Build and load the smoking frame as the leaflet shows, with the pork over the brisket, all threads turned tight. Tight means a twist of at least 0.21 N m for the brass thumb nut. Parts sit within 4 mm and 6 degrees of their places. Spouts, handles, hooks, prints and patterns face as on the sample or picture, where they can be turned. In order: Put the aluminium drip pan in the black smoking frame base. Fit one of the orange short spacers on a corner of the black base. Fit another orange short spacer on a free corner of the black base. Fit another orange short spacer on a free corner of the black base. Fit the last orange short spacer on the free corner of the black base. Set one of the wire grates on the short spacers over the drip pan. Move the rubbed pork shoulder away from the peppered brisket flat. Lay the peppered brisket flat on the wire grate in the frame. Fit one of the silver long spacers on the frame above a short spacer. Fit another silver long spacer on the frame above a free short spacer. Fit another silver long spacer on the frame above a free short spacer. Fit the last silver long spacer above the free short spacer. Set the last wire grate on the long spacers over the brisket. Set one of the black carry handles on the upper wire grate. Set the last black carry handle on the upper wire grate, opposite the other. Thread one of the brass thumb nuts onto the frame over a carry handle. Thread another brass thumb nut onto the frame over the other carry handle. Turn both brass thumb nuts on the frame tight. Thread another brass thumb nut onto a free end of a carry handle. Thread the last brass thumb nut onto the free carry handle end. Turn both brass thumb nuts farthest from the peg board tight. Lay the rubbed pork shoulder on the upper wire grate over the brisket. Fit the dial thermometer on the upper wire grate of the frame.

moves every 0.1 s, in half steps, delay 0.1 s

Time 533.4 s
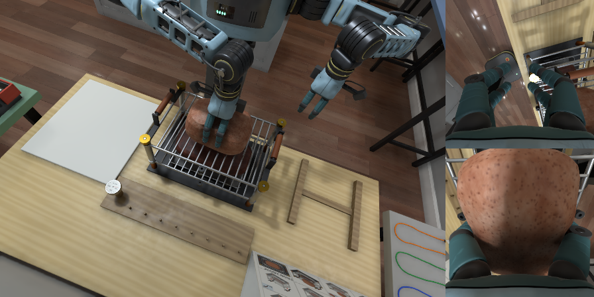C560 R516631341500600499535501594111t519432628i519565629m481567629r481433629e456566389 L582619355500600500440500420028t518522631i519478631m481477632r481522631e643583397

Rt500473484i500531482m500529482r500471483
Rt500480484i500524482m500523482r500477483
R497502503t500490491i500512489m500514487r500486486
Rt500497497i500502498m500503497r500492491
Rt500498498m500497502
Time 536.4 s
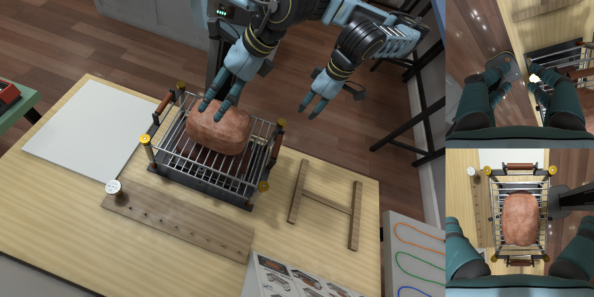C560 R513593342468594512535500594111t519413619i519588618m481588618r481412619e481554393 L582619355500600500440500420028t518522631i519478631m481477632r481522631e643583397

Rt500524515i500476515m500476515r500524515
Rt500517509i500482510m500481510
Rm500489505r500511505
Ri500495502
hold
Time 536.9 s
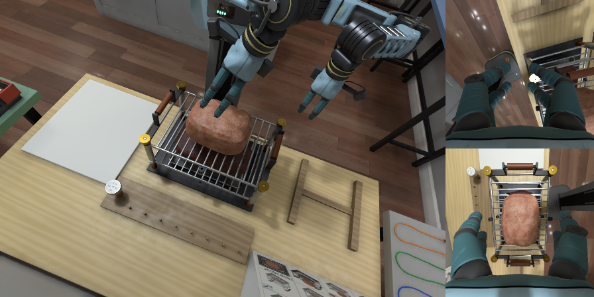C560 R513593342468594512535500594111t519434631i519567631m481567631r481433631e481554393 L582619355500600500440500420028t518522631i519478631m481477632r481522631e643583397

Rt500505500i500494500m500494500r500506500
R485504499t500512500i500487500m500487500r500513500
R471512492t500512500i500488500m500488500
R442524478499504497500t500511500i500489500m500488500r500511500
R414532467497510495500t500511500i500489500m500488500r500511500
R389530454495518490500t500511500i500489500m500488500r500511500
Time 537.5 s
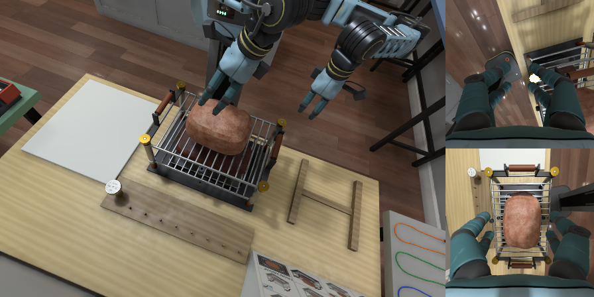C560 R509596340468594512535500594087t519449631i519552631m481552631r481448631e475555392 L582619355500600500440500420028t518522631i519478631m481477632r481522631e643583397

R374526449492526485500t500511500i500489500m500489500r500511500e418512494
R367518445490534480500t500510500i500489500m500489500r500511500e418512500
R364514446487542477500t500504500i500496500m500495500r500509500
R366522447483546475500t500504500i500496500m500495500r500504500
R372538449479550474500t500502500m500498500
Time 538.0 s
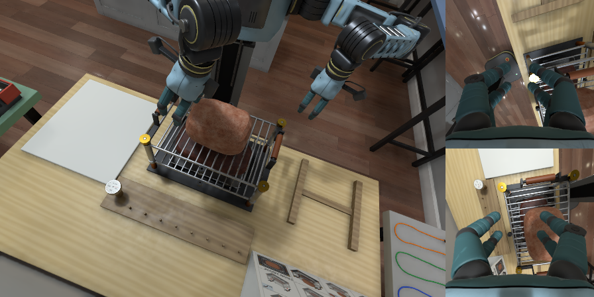C560 R486600329482598512553499585060t519463631i519539631m481538631r481463632e459558391 L582619355500600500440500420028t518522631i519478631m481477632r481522631e643583397

R380562454477550475500t500508499i500488499m500489499r500510499
R392582458476550477500t500502500i500497500m500497500r500503500
R403598463475548479500t500499500m500501500r500500499e411542521
R411610468475546481500r500497500e417544523
R419616471474546483500
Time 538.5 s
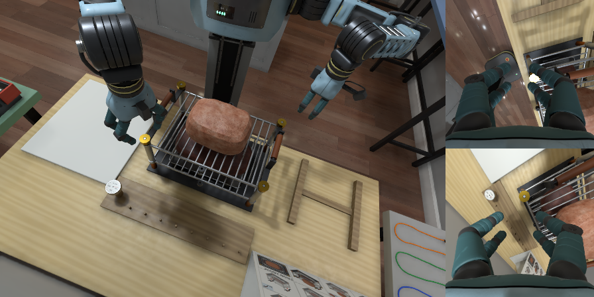C560 R465614320500600500578500563052t519466631i519534631m481533631r481466631e441565394 L582619355500600500440500420028t518522631i519478631m481477632r481522631e643583397

R420618473473546485500
R423620472471546486500
R425620473470546488500
R427618473470546490500e454554523
R430612475472542491500e466548518
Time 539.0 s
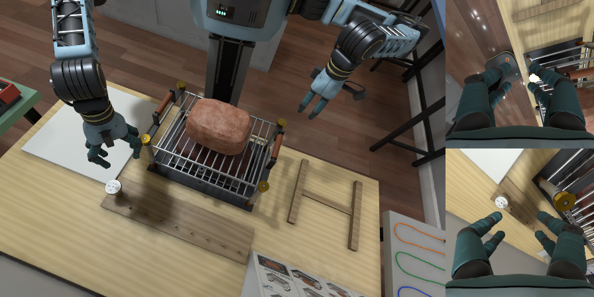C560 R450637313507598482593500537053t519465631i519535631m481535631r481465631e429575399 L582619355500600500440500420028t518522631i519478631m481477632r481522631e643583397

R443592481477536494500
R458568486482526496500
R475540492488516498500
hold
hold
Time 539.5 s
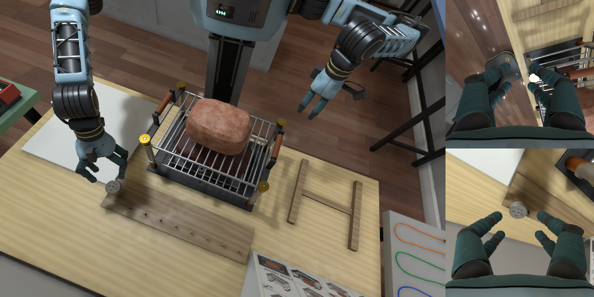C560 R440652309505595468598500518053t519465631i519535631m481535631r481465631e426581401 L582619355500600500440500420028t518522631i519478631m481477632r481522631e643583397

R499502502
R499500502
hold
R499500502
R501510503
R501524504
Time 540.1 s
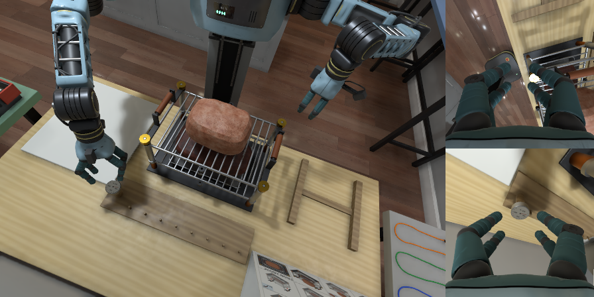C560 R440652309505594467599500517053t519465631i519535631m481535631r481465631e426581401 L582619355500600500440500420028t518522631i519478631m481477632r481522631e643583397

R501550504
R503572505497502501500
R503576505
R503568505
R501546504
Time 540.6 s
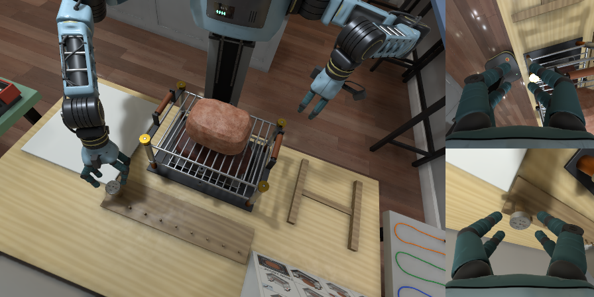C560 R440663309505594467599501516053t519465631i519535631m481535631r481465631e427587400 L582619355500600500440500420028t518522631i519478631m481477632r481522631e643583397

R499528504t500505500i500495500m500495500r500505500
R499514502t500512500i500488500m500488500r500512500
Rt500512500i500488500m500488500r500512500
Rt500512500i500487500m500488500r500512500
Rt500501499i500498499m500497499r500503499
